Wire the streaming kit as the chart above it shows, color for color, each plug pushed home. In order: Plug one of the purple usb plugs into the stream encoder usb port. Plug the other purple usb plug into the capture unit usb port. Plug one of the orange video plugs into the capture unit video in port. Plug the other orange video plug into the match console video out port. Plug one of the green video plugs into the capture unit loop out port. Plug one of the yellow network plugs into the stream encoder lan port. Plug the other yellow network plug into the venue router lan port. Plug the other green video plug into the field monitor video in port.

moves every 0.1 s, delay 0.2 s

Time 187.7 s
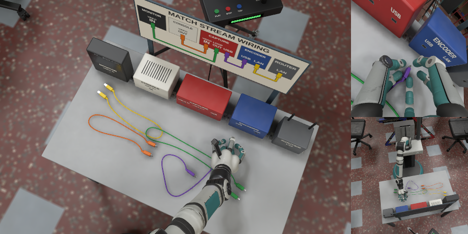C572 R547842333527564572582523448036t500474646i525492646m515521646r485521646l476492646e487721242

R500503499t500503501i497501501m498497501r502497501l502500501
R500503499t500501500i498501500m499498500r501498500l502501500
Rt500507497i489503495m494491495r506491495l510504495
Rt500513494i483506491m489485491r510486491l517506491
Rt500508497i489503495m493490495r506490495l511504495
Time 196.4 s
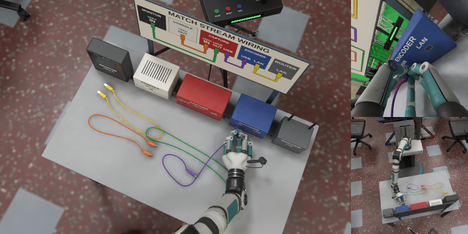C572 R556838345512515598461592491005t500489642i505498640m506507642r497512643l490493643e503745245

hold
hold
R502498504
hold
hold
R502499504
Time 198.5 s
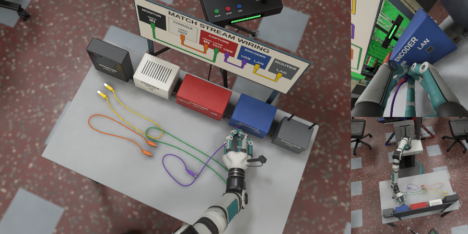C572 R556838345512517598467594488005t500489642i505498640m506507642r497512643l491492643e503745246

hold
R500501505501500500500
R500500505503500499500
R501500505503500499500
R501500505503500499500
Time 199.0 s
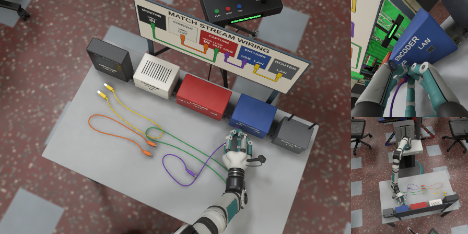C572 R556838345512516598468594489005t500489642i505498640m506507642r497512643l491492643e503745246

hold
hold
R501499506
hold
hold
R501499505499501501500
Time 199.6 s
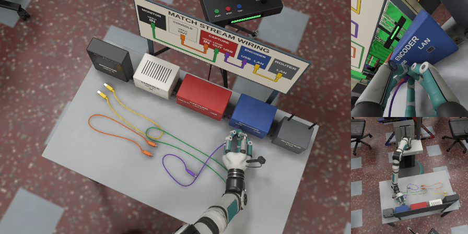C572 R556838345512513598469595492005t500489642i505498640m506507642r497512643l491492643e504747246

R501499505498501503500
R501499505498501505500
R501499505498501505500
hold
hold
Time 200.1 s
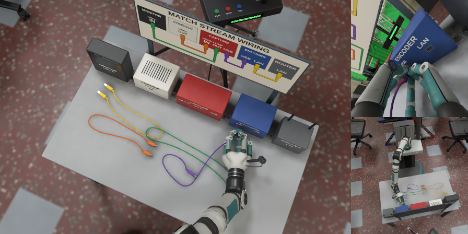C572 R556838345512516598463593490005t500489642i505498640m506507642r497512643l491492643e503745246

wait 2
R501500506
R502500506
R502500506
hold
Rt500493504i510498507m504507505r492503504l493502504
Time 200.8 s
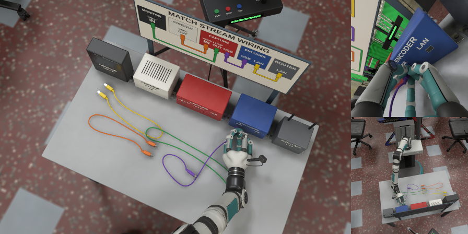C572 R556838347512516598463592489005t500489642i505498640m506507642r497512643l491493643e503746246

Rt500497504i507499507
Ri506499506
Rt500503501i501500503
Rt500505500i497501501
Rt500505500i495501500
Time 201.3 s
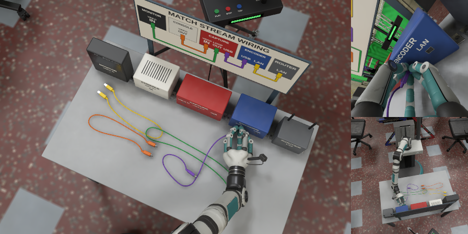C572 R556838347513517598463592489016t500486647i512496646m509512646r491516647l484493647e503745246

Rt500505500i494502500
Rt500506499i493502501
Rt500507499i493501501
Rt500504497i493501495m497496498r502495498l506503497
R499499499
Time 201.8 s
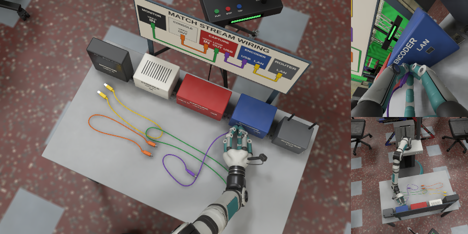C572 R556838347513517598463592489013t500491648i509499650m509513647r490516647l483493647e503745246

R497498496t500510493i485502487m492488493r507488493l514506492
R496496491499499499500t500519487i473506477m485479483r514478483l525510482
R495494488495496495500t500519487m486479482r512478483
R494493486490494492500m488480483
R494494486488493491500r510479485l521510484
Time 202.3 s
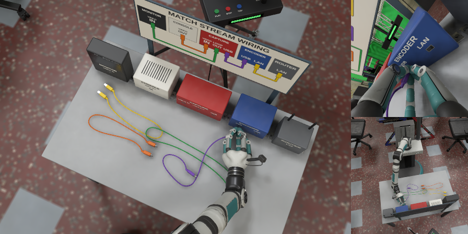C572 R555837345512518598464593487007t500493646i506500646m505511645r494514645l489494645e502742245

R494495486488493490500t500518487i474506479r510479484l522511483
R494496487488493490500
R493497487488493491500t500518488i475506480r510479485l521511484
R493499487488493491500t500518487i474506479l521511483
R493501487488493490500t500517488i475506480l521511484
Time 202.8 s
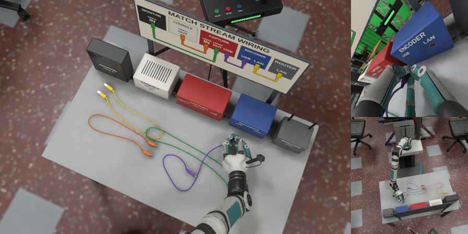C572 R552836338505537593484592464006t500493646i506501646m505510644r494513644l489494645e499732240

R494502487488493490500
R493504487488493490500r509479485
R493506487488493491500
R494507489489494492500
R496508493494496495500
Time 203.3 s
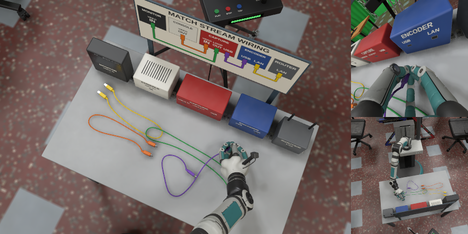C572 R548838331502556583506583444006t500493646i506501646m505510644r494513644l489494645e496725237

R497508498l520512484
R499507499
R499505500
R500503499
Rt500512492i483504488m492487490r506486491l514508490
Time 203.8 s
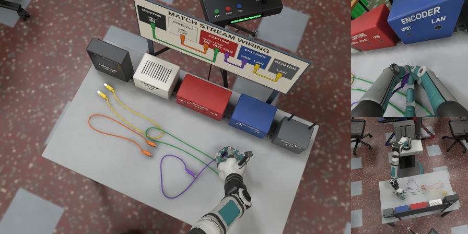C572 R547843329501562579513578439006t500493646i506501646m505510644r494513644l489494645e496726238

Rt500503498i496501497m498497498r502496498l504502498
Rt500499500i501500500m500501500r500501500l499500500
R500497499
R501496498m499499499r500499499l501501499
R502496497t500499499i500499499m500499499r499500499l500501499
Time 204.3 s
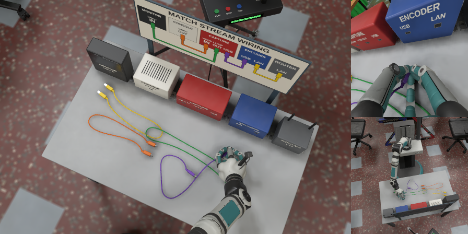C572 R547843329501562579513578439011t500491646i508500647m507513645r494515645l487493646e496726238

R502496496t500496500i505497499m502501500r496501500l497501500
R502496495t500492500i509495500m505504501r493504501l493500501
R503497494t500496500i506496500m503502501r494502501l496501500
R504497493t500494501i507497501m505505501r493505502l494500501
R504496492t500493500i507497500m505506500r495506500l493499500
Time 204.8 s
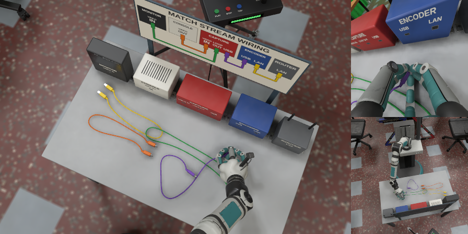C572 R548842327501562579513578439020t500485646i514497646m510515646r489518646l482493646e496725237

R502492491t500490500i509496500m507509500r494508500l490497500
R499488491t500491500i509497500r496506500
R496483492
R495483493m501501500r500501500l499500500
R497488496m500499500r501499500l501501500
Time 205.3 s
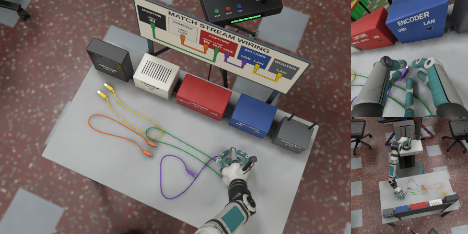C572 R549838323501562579513578439043t500473646i524492646m517524646r481526646l472491646e495721233

Rm499498500r501498500l502501500
Rr502497500
hold
R499499500498501498500r502498500
R497500503495502492500
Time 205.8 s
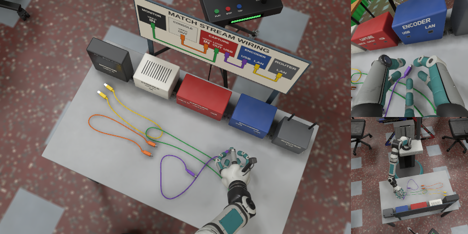C572 R549834322501562579513578439042t500472647i527492646m517523646r482525646l473491646e494719232

R496500506492502487500
R495500507490503485500
R495500506489503484500
R496500506489503484500
R496500505491503486500
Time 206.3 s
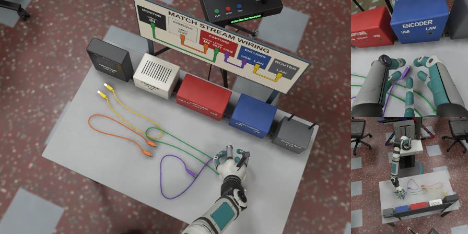C572 R548835324516569570524566429040t500472647i527492646m516523646r484523646l473491646e486715235

R497500504493503489500
R498500502495502492500
R499499501496501494500
R499499502497501495500
R499499502497501495500
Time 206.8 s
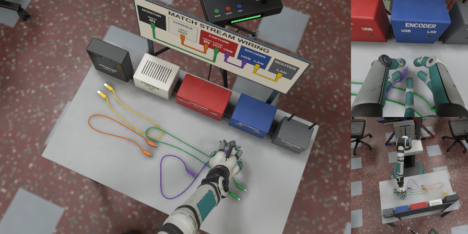C572 R547836326534573559533549420040t500472647i527492646m516523646r484523646l473491646e480713239

R498500501497501495500
R499500500497500497500
hold
hold
hold
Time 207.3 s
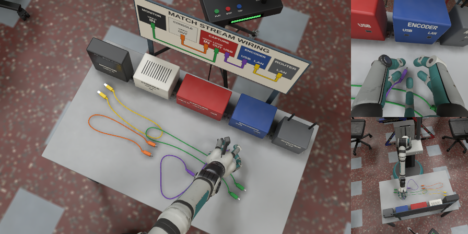C572 R546836327540574554535542417040t500472647i527492646m516523646r484523646l473491646e479714240

hold
R501496499499500499500
R503494499497499499500
R502493501493497499500
R498494503490496499500
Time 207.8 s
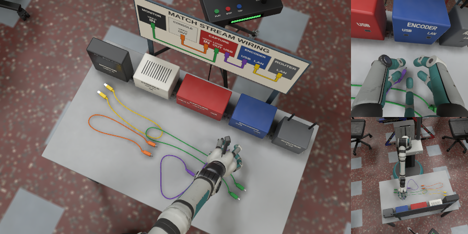C572 R547835327540575553536540416040t500472647i527492646m516523646r484523646l473491646e478713240

R497496505488496498500
R498498505487496497500
R498500504488497496500
R498500502493499495500
R499500500497500494500
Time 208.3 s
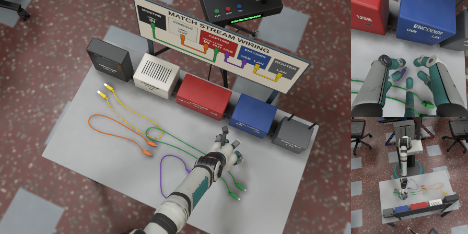C572 R546834329540583539544521412040t500472647i527492646m516523646r484523646l473491646e476714243

R499499500499501494500
R499500500500501494500
R499500500501500494500
R499500500501500494500
R499499500502500495500
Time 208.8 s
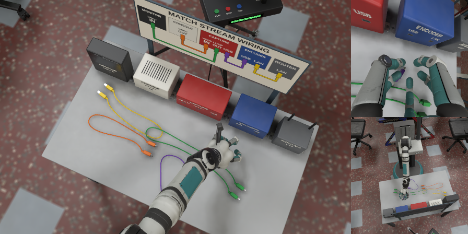C572 R546834330549579537545513412040t500472647i527492646m516523646r484523646l473491646e474715245

R499500500503499496500
R499500499504499496500
R499499499504499496500
R499499499505498497500
R499500500505498499500
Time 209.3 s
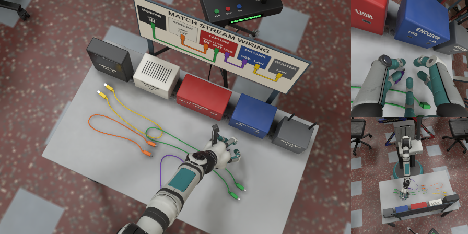C572 R546834330555573541547514413040t500472647i527492646m516523646r484523646l473491646e474715245

R499501499505498500500
R499501498505498500500
R500502497505498501500
R501502497
R501502498
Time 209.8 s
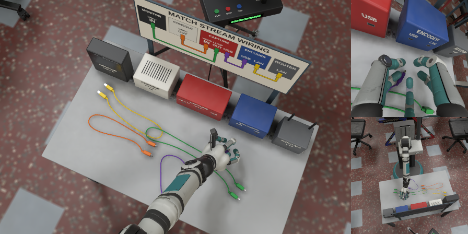C572 R545835330554568550550522416040t500472647i527492646m516523646r484523646l473491646e475714244

hold
hold
hold
R500506498501499500500
R501513497
R502511495
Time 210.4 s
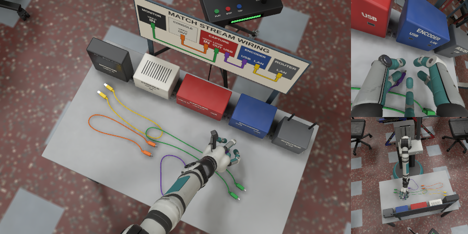C572 R545836330553568551551523417040t500472647i527492646m516523646r484523646l473491646e476715245

R504503494
R504499492
R505499492
R505499493
R505500493
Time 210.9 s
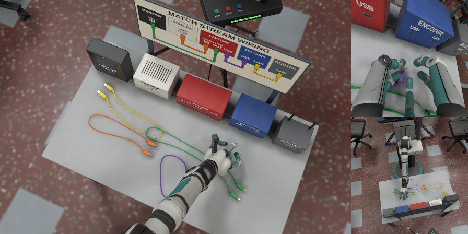C572 R547840328553568551551523417040t500472647i527492646m516523646r484523646l473491646e478716245

R504500493
R503499493
R501496494
R498492496
R492489496
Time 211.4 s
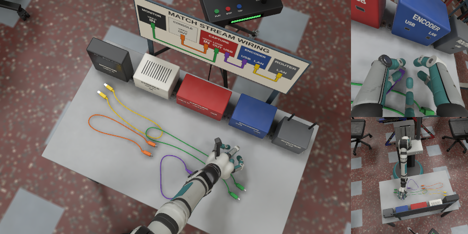C572 R549840325553568551551523417040t500472647i527492646m516523646r484523646l473491646e479716243

R488488496
R490493497
hold
hold
hold
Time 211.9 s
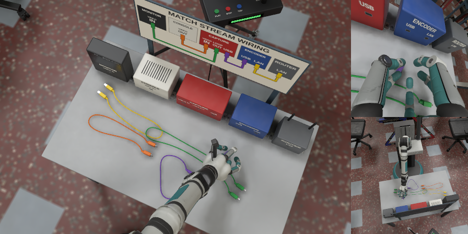C572 R545836323553568551551523417040t500472647i527492646m516523646r484523646l473491646e476712241

R498500502499504501500t500502500i499500500r500499500l501500500
R494502506498508503500t500504500i496501500m498497500r502496500l504501500
R492504508497510503500
R493505507497509503500t500509496i487504495m492489495r508489495l512504495
R496503503t500501500i499500500m500500501r501500500l500500501
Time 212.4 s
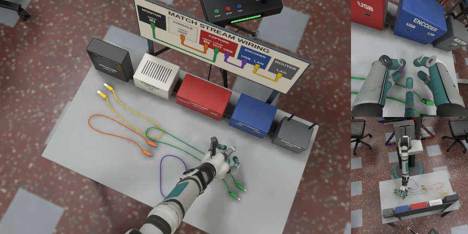C572 R544837325555570546544523413036t500475647i525492647m516522646r485521646l475492646e474713244

R498500500500502501500m500501501r499501501l499500501
hold
Ri502499501m501501501
hold
hold
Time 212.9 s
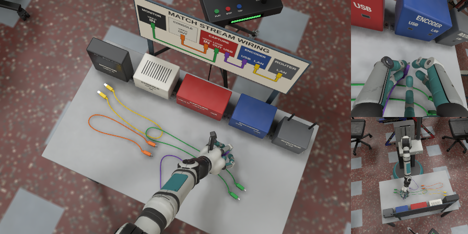C572 R542838327556572541538522410032t500476647i523492646m514519647r486519646l477493646e473714245

hold
R501500498
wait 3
R501504498
R501509497
R501511497
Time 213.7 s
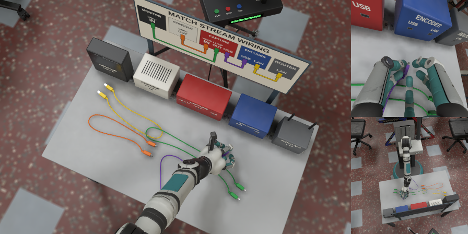C572 R542839326556572541538522410032t500476647i523492646m514519647r486519646l477493646e473715246

R500508498t500501500i499501500m499499500r501499500l501500500
R500505498t500503499i496501499m497496498r503497499l504501499
R499504498t500501500i499500500m499499500r501499500l501500500
R499503498t500501500i499500500l501500500
R499502499t500503499i496501499m498497499r502497499l503501499
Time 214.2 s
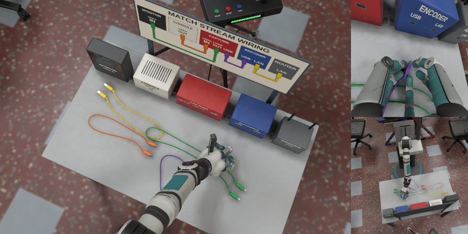C572 R543843326556572541538522410028t500478646i521493646m513518646r487518646l479493646e475717247

R499502499t500501500i500500501m500499500r499500500l500500501
R499502498t500504500i497501501m498497500r500497501l503501501
R499501499500500500500i497501501m498497501r500497502l503501501
R499501499t500504501i495502500l504502501
Rt500501500i497501499m499499500r499499500l501501500
